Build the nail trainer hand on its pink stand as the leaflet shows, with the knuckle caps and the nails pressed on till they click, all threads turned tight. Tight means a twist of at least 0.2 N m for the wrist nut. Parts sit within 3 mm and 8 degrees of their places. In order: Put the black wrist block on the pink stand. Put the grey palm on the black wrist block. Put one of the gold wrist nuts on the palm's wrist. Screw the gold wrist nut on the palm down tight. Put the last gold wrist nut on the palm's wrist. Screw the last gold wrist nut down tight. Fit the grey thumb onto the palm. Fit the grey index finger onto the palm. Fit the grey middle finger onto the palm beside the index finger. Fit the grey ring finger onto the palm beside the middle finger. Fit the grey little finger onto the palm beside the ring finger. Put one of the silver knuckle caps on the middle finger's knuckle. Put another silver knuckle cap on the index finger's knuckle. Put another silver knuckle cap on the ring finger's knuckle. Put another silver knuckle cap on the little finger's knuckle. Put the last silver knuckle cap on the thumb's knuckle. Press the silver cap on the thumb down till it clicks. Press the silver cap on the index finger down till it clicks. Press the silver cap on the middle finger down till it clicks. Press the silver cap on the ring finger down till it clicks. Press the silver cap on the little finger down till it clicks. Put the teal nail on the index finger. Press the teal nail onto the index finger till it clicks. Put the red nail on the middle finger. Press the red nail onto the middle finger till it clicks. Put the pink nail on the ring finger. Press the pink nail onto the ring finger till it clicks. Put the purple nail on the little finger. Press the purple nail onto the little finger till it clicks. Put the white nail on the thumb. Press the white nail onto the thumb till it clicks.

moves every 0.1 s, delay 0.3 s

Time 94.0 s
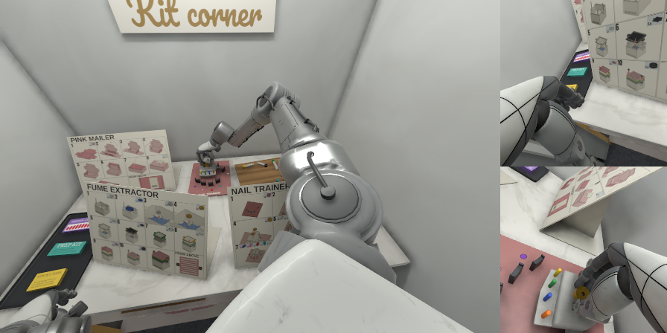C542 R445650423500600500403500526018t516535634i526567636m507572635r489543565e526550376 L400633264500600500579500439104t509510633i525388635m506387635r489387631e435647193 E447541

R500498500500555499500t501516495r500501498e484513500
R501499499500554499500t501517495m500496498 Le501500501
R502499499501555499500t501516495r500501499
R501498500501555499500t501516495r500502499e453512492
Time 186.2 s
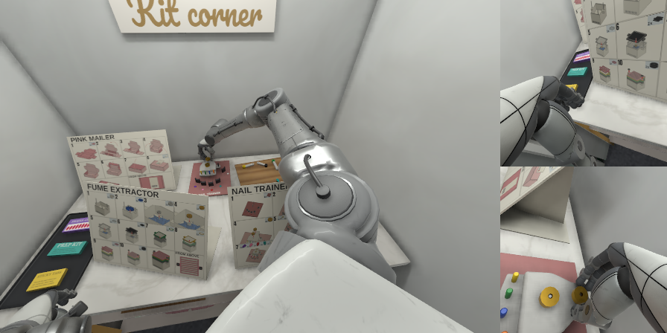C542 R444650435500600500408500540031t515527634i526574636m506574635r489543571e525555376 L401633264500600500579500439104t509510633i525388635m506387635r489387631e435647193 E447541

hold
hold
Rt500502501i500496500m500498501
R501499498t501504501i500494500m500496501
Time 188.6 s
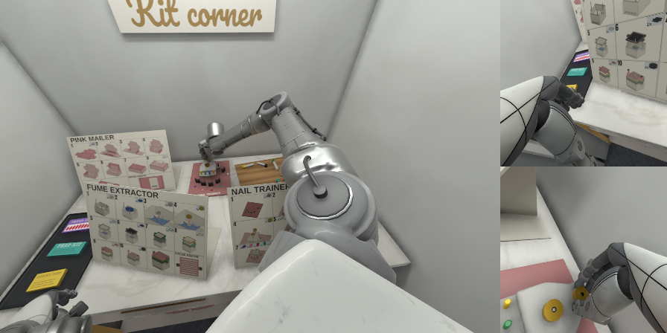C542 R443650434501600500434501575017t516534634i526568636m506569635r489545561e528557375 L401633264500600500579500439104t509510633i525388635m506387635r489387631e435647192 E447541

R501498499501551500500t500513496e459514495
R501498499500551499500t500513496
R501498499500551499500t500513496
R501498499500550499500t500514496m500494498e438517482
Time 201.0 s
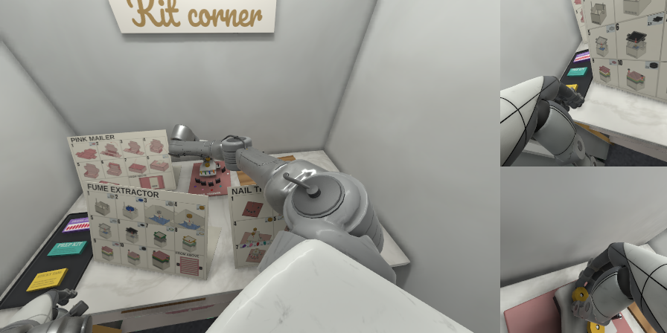C542 R443650436499600500575501566019t516533634i525568635m506568635r489546560e493586361 L401633264500600500579500439104t509510633i525388635m506387635r489387631e436647193 E447541

Rt500506498i500499499m500498499
Rt500499500i499500500m500501500
Ri500501500
Rm500501500
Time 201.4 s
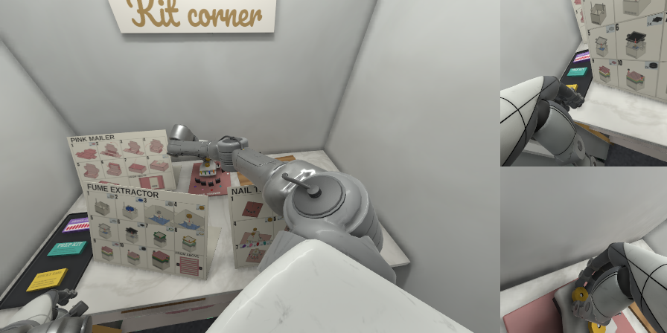C542 R443650435500600501577500564019t516533634i525568635m506568635r489546560e491586360 L401633264500600500579500439104t509510633i525388635m506387635r489387631e435647193 E447541

Rt500500499i500502500m500501500
Rt500499500i500503500m500502500
Rt500497500i500503500m500504500
hold
Rr500499502
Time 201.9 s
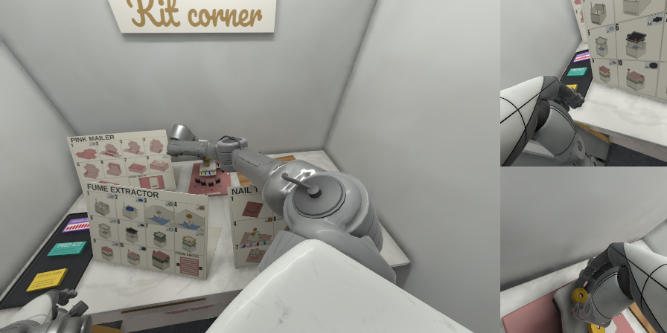C542 R443650435500600500577499564024t515530634i525570635m506570635r489546560e491585360 L401633264500600500579500439104t509510633i525388635m506387635r489387631e435647193 E447541

Ri500501500m500501500r500499505
R501499498499487500500r500497507
R501499498500468500500i500501501r500498507
R503498498500456500500r500499506
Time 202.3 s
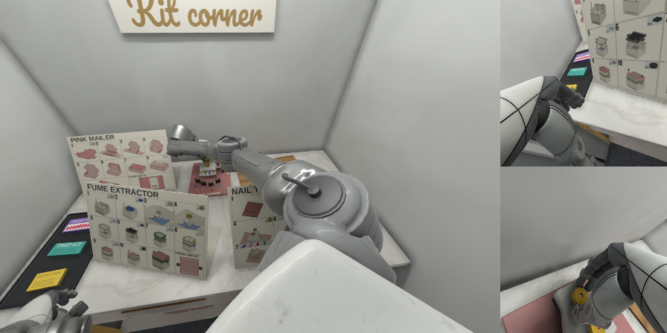C542 R443650435500600500577500564029t515527634i525572635m506573635r489546561e491585360 L401633264500600500579500439104t509510633i525388635m506387635r489387631e435647193 E447541

R503498498500451501500i500501500r500500504
R502498498499449501500
R501498497499448501500r500500501
R500498497499448501500
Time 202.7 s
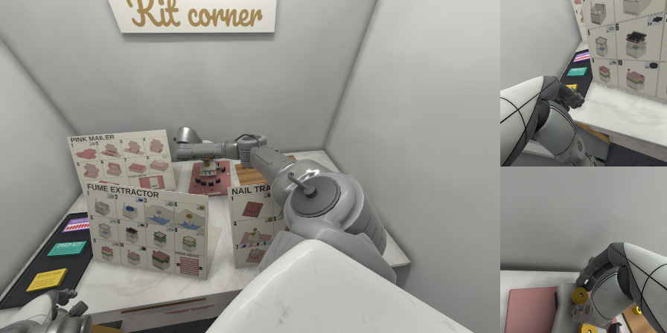C542 R443650435501600500540499591030t515527634i525574636m506574635r489543570e507587366 L401633264500600500579500439104t509510633i525388635m506387635r489387631e435647193 E447541

R501499498499448501500
R502498499500450501500
R502497499500454502500
R502497499499457502500
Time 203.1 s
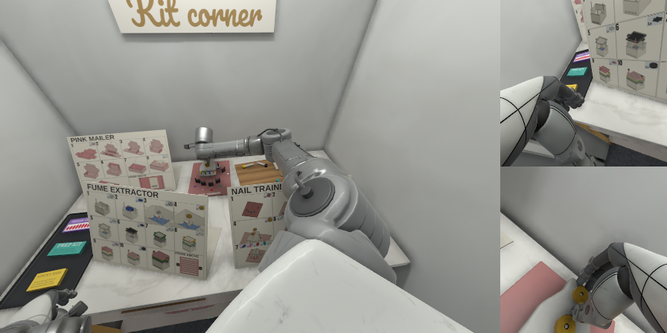C542 R443650435502600500467501595031t515527634i525574635m506574635r489544571e528584371 L400633264500600500579500439104t509510633i525388635m506387635r489387631e435647193 E447541

R501498500499460501500
R501498501500462501500
R499497499500469501500
R499497497499482501500
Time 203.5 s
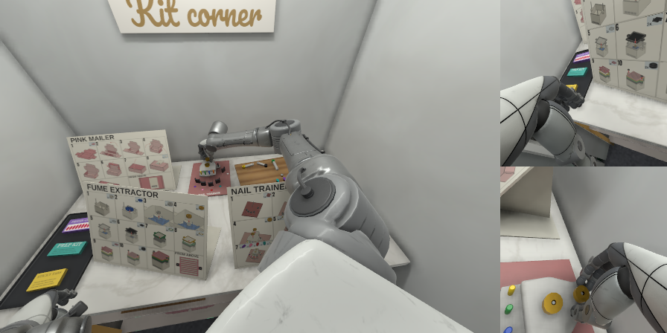C542 R444650435501600500416501555031t515527634i525574635m506574635r489544571e535577373 L400633264500600500579500439104t509510633i525388635m506387635r489387631e435647193 E447541

hold
hold
Rt500503500i500499500m500497500
Rt501505500i500496500m500495500
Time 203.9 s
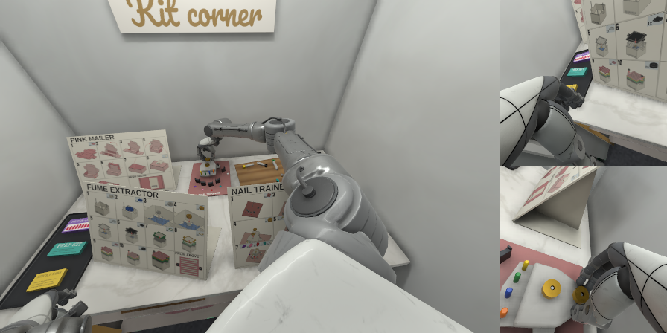C542 R444650435500600500402500522031t515527634i525574635m506574635r489544571e530575373 L400633264500600500579500439104t509510633i525388635m506387635r489387631e435647192 E447541

hold
Rt501504500i500496500m501500500
Rt501503500i500496500
Rt501503500m500501500
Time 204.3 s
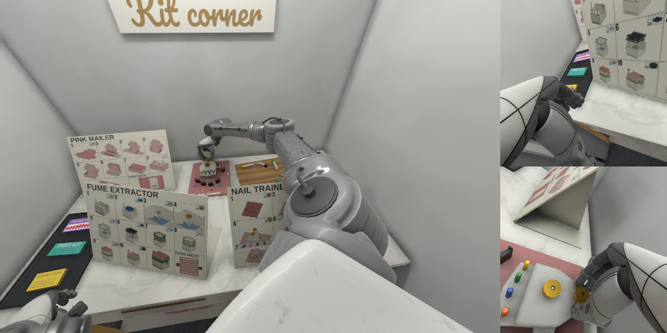C542 R444650435500600500402500522025t515530634i525572635m506571635r489544571e529575373 L400633264500600500579500439104t509510633i525388635m506387635r489387631e435647192 E447541

Rt500499500i500499500
Rt500503499m499497499
Rt501508498i499497499m500495498r500500497
Rt501513496i499495498m500493497
R501498499501506500500t501510497m500495498r500500497
R501498499501519500500t500508498i500496499m500495499r500500497
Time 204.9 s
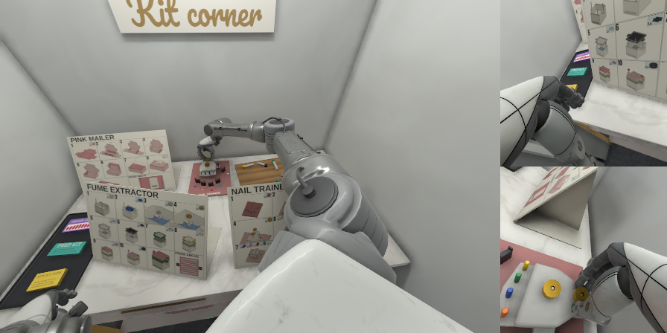C542 R444650435500600500402500522021t516533634i526569635m506571635r489544571e529575373 L400633264500600500579500439104t509510633i525388635m506387635r489387631e435647192 E447541

R501498498500531500500t500508498r500500497e514502500
R500499497500538500500t500510497i499495499m500494498r500500497e513522494
R499499498501544500500t500511497i499494498m499493497r500501497e504537490
R500499499501548500500t500511497i499493498m499492497r500501497
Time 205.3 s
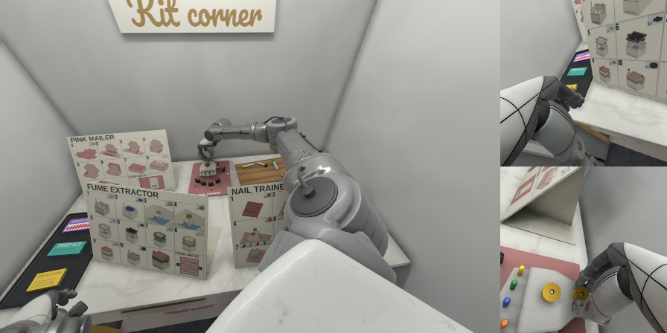C542 R444650435501600500408501539019t516534634i526569635m507571635r489544567e532574373 L401633264500600500579500439104t509510633i525388635m506387635r489387631e435647193 E447541

R500499499501550500500t500511496r500501497
R500499499501552500500t500512497
R500498499501552500500t500512497i499495499r500501498
R501498499501551499500t500513497m500494498
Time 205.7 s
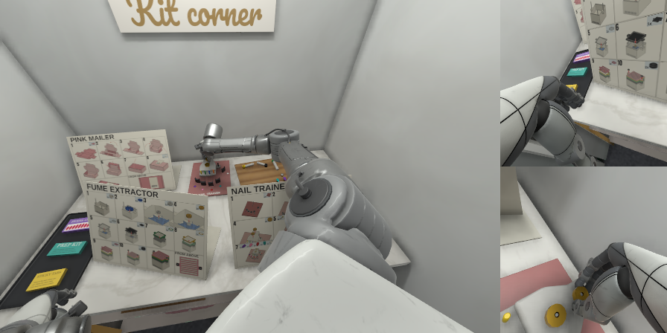C542 R443650435500600499449501586018t516535634i526568635m506570635r489545563e535584371 L400633264500600500579500439104t509510633i525388635m506387635r489387631e435647193 E447541

R501498499501551498500t501513496r500502499
R501499499501550498500t501514496
R501499499500546499500t501514496m500496499e430492481
R501499499500541499500t501515496
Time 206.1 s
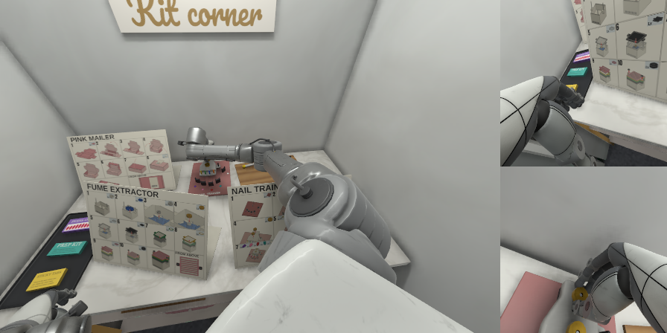C542 R443650435499600500521501598018t516533634i526567635m506569635r489546561e520592367 L401633264500600500579500439104t509510633i525388635m506387635r489387631e435647193 E447541

R501499498500526498500t501515496
Rt501515496i499497499
R502499498500502499500t501514495
Rt501513496m500496498
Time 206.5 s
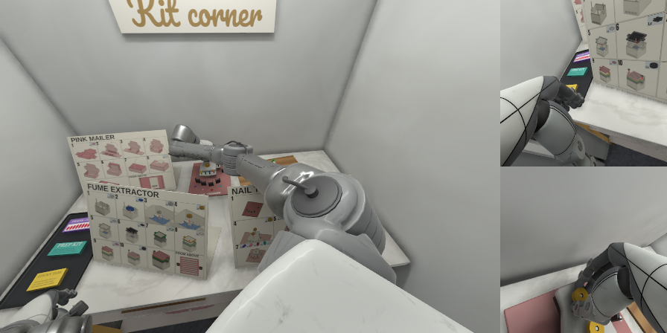C542 R443650436499600500575501567018t516533634i526567635m506569635r489547560e494591360 L401633264500600500579500439104t509510633i525388635m506387635r489387631e435647193 E447541

Rt501514496
Rt501512497i499497499
Rt500504499i500499500m500499500
Rt500499500i500501500m500500501
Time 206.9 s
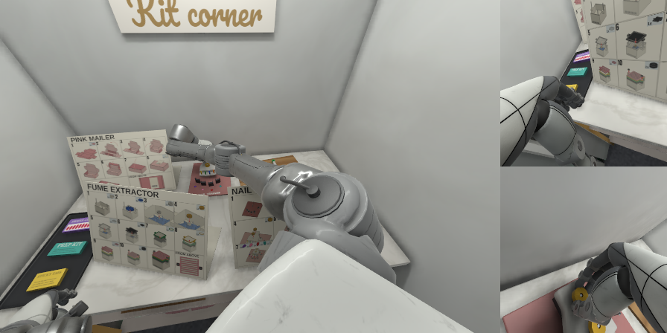C542 R443650436500600500577500563018t516533634i526567635m506569635r489547560e488589357 L401633264500600500579500439104t509510633i525388635m506387635r489387631e435647193 E447541

Rm500501500
Ri500501500m500501500
Rt500500499i500501500m500502500
Rt500498500i500503500m500503500
Rt499496500i500504500m500504500
hold
Ri500502500r500499503
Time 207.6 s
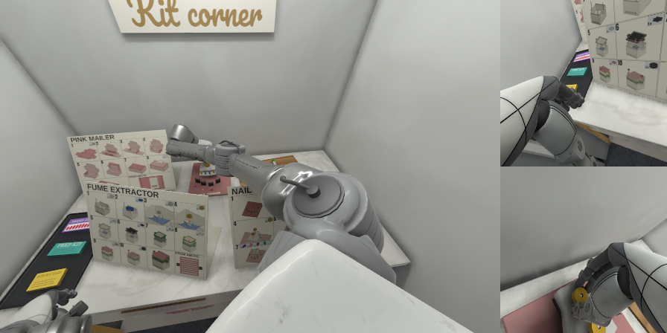C542 R443650436501600500577500563023t515531634i526569635m506571635r489547560e488589357 L401633264500600500579500439104t509510633i525388635m506387635r489387631e435647193 E447541

R501498497500498500500i500502500r500497506
R501498497500483500500r500497507e527514508
R502498498500465500500r500498507
R504498499500455501500
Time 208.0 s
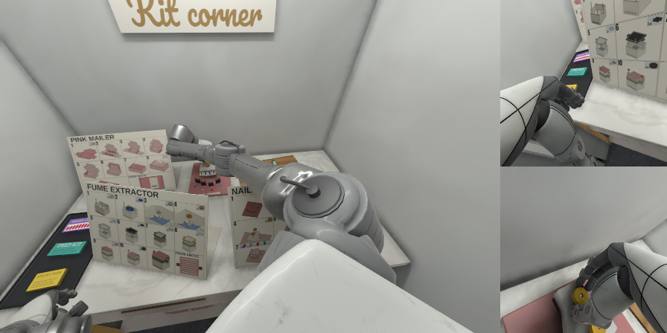C542 R443650435501600500577500564030t515527634i526572635m506574635r489546562e488589357 L401633264500600500579500439104t509510633i525388635m506387635r489387631e435647193 E447541

R502498498500450501500r500500503
R501498498499449501500
R500498498499448501500r500500501e552491512
R501498498499448501500
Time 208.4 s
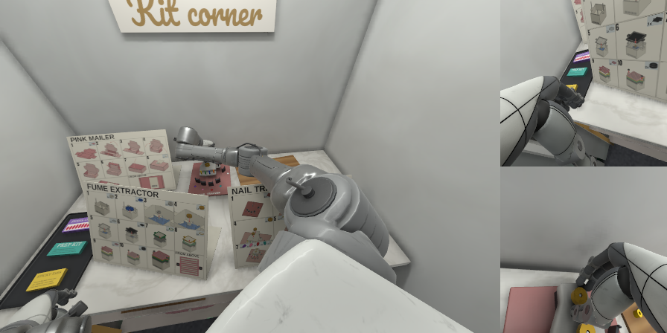C542 R443650435501600500537499593031t515527634i526574635m506574635r489543570e507595362 L401633264500600500579500439104t509510633i525388635m506387635r489387631e435647193 E447541

R502499498499448501500
R501498498499449502500
R501497499499450502500
R501497500500453502500
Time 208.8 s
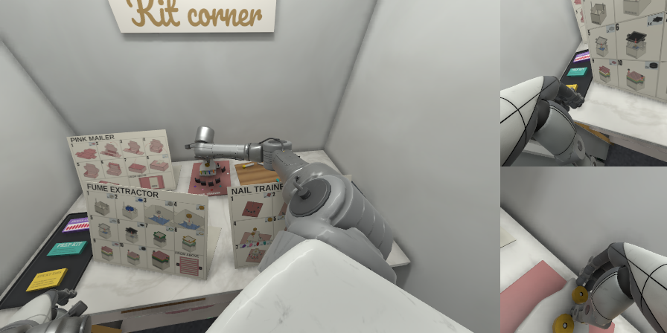C542 R443650435502600500464501593031t515527634i526574635m506574635r489544571e529592368 L400633264500600500579500439104t509510633i525388635m506387635r489387631e435647193 E447541

R501497500500457501500
R500497500499463501500
R499497498499477502500
hold
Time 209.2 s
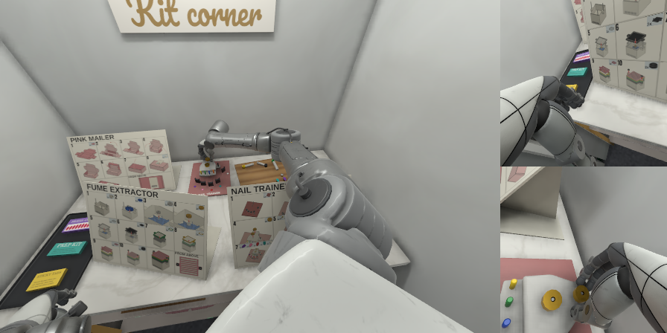C542 R444650435502600501412501548031t515527634i526574635m506574635r489544571e535584371 L400633264500600500579500439104t509510633i525388635m506387635r489387631e435647193 E447541

hold
R501497498500500500500t500502500i500499500m500498500
R500498498t501505500i500496500m500495500
Rt501505500
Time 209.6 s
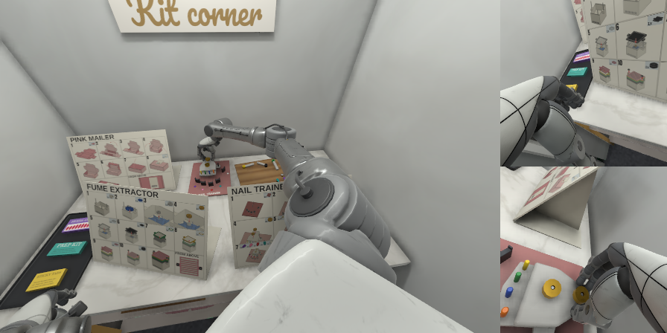C542 R444650435500600500402500522031t515527634i526574635m506574635r489544571e531581371 L401633264500600500579500439104t509510633i525388635m506387635r489387631e435647193 E447541

Rt501505500i500496500m501500500
Rt501504500i500496500
Rt501504500i500496500m500501500
Rt500500499i499500500m500498500
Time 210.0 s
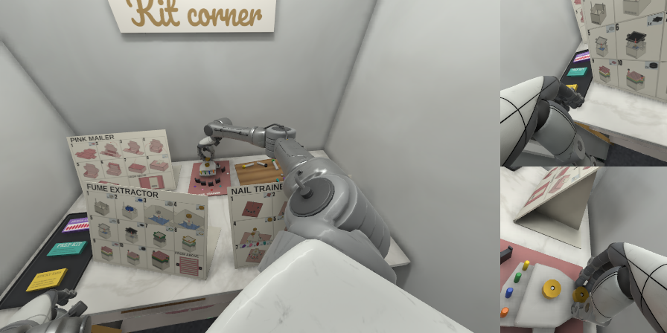C542 R444650435500600500402500522023t515531634i526570635m506571636r489544571e530581372 L400633264500600500579500439104t509510633i525388635m506387635r489387631e435647193 E447541

Rt500504498i499498499m500496499r500500499
Rt501509497i499496498m500494498r500500497
Rt501509498
R501498499500504500500t500508498r500500497
R501498499500518500500t500508498r500500497
R500499498500532500500t500507498r500500497e513516495
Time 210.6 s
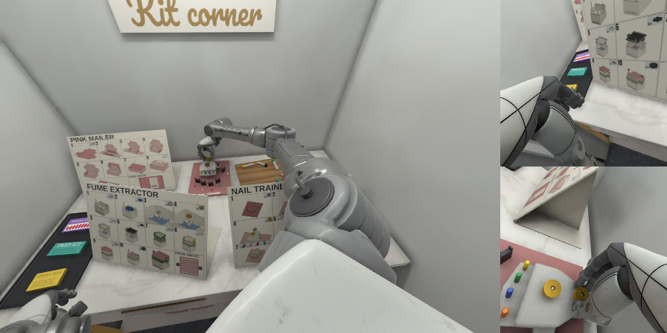C542 R444650435500600500402500522020t516534633i525569635m507571635r489544570e530581372 L400633264500600500579500439104t509510633i525388635m506387635r489387631e435647193 E447541

R500498498501541500500t500508498i499495499r500500497e509529490
R500498498501546500500t500509498r500501497
R500499499501549500500t500511497i499493498m500494498r500501497
R500499499501551500500t500511497r500501497
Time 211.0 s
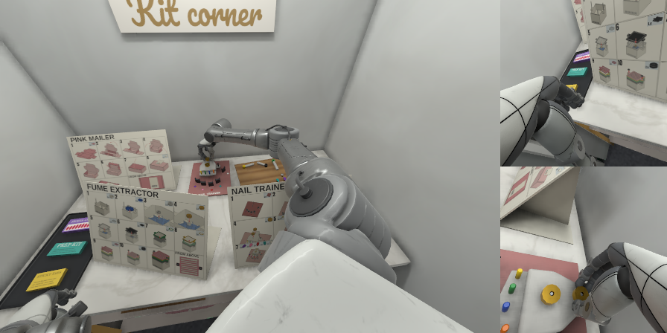C542 R444650435501600499410501544019t516535633i526569635m507571635r489544566e534584371 L401633264500600500579500439104t509510633i525388635m506387635r489387631e435647193 E447541

R500498499501551500500t500511497r500501498
R500498499501552499500t500511496
R500499500501552499500t500512496r500502499
R501498499501552499500t500512496
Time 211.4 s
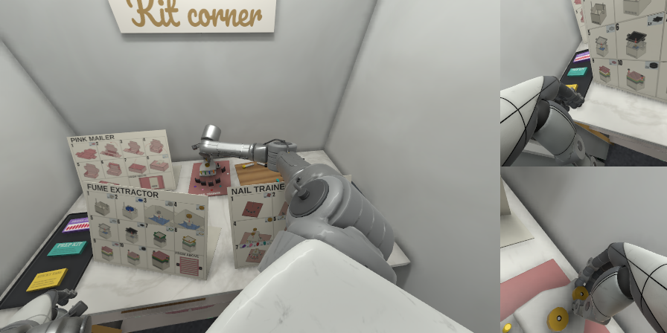C542 R443650435500600499459501591018t516535634i526568635m507570635r489545562e531595367 L400633264500600500579500439104t509510633i525388635m506387635r489387631e435647193 E447541

R501499499500549498500t501514496i498495499m500497499e433490486
R501499499500544498500t501513496
R501498499500539498500t501513497
R502498498500525499500t501514496m500498499
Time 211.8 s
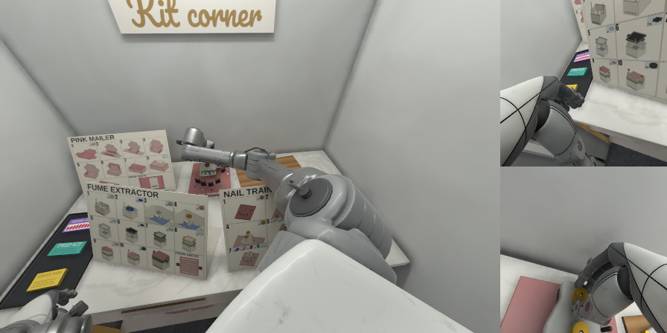C542 R443650435498600500532501595018t516534634i526568635m507569635r489547561e511600362 L400633264500600500579500439104t509510633i525388635m506387635r489387631e435647193 E447541

R502498497501510499500t501514496
Rt500513496m500497499
Rt500513496
Rt500511497i499496499m500497499
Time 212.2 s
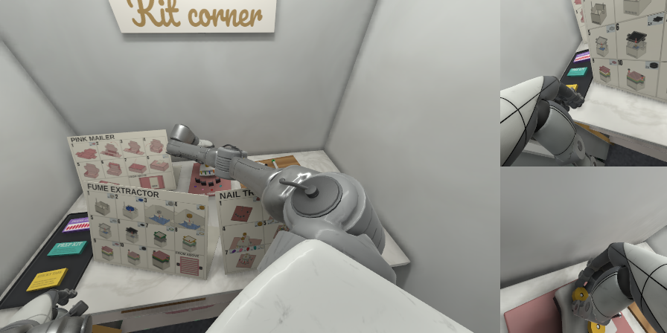C542 R443650436499600500576501565018t516534634i526568635m507569635r489547560e488592356 L401633264500600500579500439104t509510633i525388635m506387635r489387631e436647193 E447541

Rt500504499i500498500m500499500
Rt500499500i500501500m500501500
hold
Ri500501500m500501500
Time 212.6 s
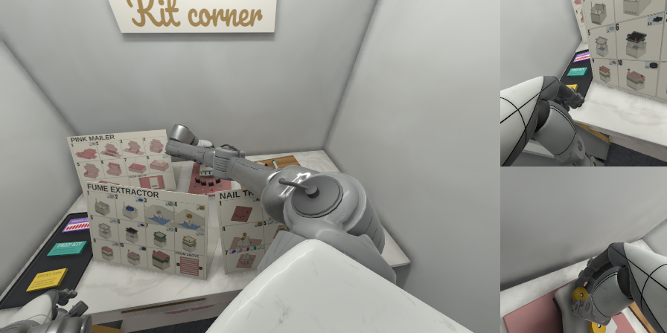C542 R443650435500600501577500563019t516534634i526568635m507569635r489547560e487591355 L401633264500600500579500439104t509510633i525388635m506387635r489387631e435647193 E447541

Rt500500499i500501500m500502500
Rt500498500i500503500m500503500
Rt500497500i500503500m500503500
Rm500501500
R501498498i500502500r500499502
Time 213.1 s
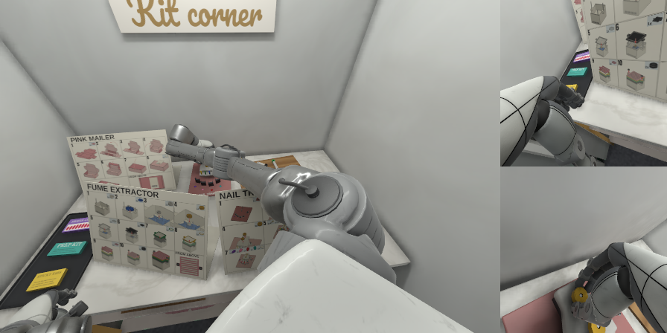C542 R443650435500600500577500564023t515531634i526570635m507571635r489547560e487591355 L401633264500600500579500439104t509510633i525388635m506387635r489387631e435647193 E447541

Rt500499500m500501500r500498505
Rt500499500r500499506
Rr500499506
Rr500499505
Rr500498504
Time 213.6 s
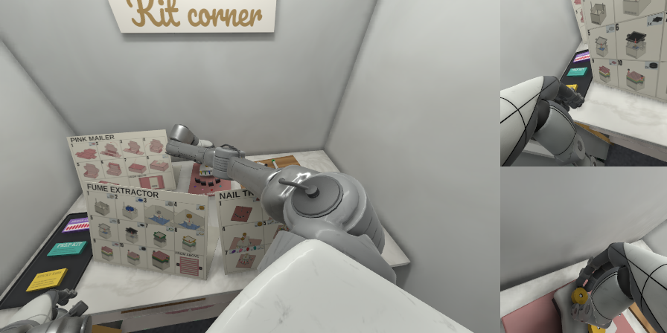C542 R443650436500600500577500564028t515528634i526573635m507573635r489546562e486591355 L401633264500600500579500439104t509510633i525388635m506387635r489387631e435647193 E447541

Rt500499500r500499503
Re498494503
Re502490507
Re505486510
